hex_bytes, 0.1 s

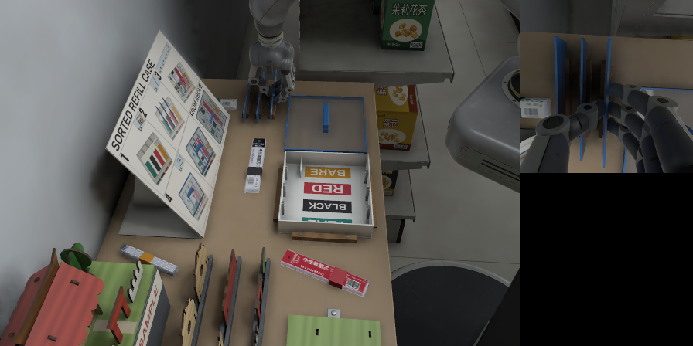R 0 843 1149, 2 99 17, 99 0 -10, 0, tips 0 -12 175, 30 10 178, 0 9 178, -30 9 178. Base. Camera 894, -3 71 70, 100 4 0

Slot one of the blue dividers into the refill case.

7D381874E83B80F7C1FFF800800800800800800800800800800800800800800800
